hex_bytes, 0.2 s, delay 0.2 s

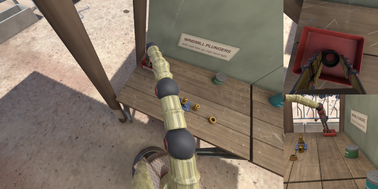R 92 801 746, 7 94 32, 97 0 -23, 49. Base. Camera 1714, 0 89 46, 100 0 0

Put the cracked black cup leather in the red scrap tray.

800800800800800800839800800800
